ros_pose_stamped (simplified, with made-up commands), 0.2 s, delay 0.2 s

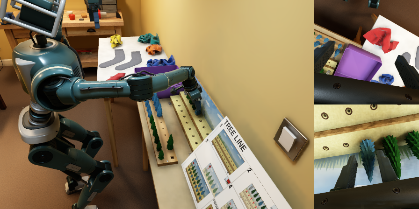R 652 -289 104, 36 -9 -93, 19 98 -2, 36. L 269 103 446, 0 0 -100, 0 100 0, 110. Base. Camera 86 -974 758, 35 71 -61, 90 -42 3
right_pose: {position: {x: 0.6515, y: -0.2888, z: 0.1038}, orientation: {x: 0.090, y: 0.978, z: -0.027, w: 0.186}}
right_gripper: {position: 0.0359}
left_pose: {position: {x: 0.2693, y: 0.1032, z: 0.4456}, orientation: {x: 0.001, y: -1.000, z: 0.001, w: 0.000}}
left_gripper: {position: 0.1100}
base: {forward: 0.0000, left: 0.0000, turn_left: 0.000}

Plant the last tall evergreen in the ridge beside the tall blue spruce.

right_pose: {position: {x: 0.5848, y: -0.3047, z: 0.1292}, orientation: {x: 0.101, y: 0.978, z: -0.024, w: 0.183}}
left_pose: {position: {x: 0.2692, y: 0.1033, z: 0.4455}, orientation: {x: 0.001, y: -1.000, z: 0.001, w: 0.000}}
base: {forward: -0.0001, left: -0.0001, turn_left: 0.000}
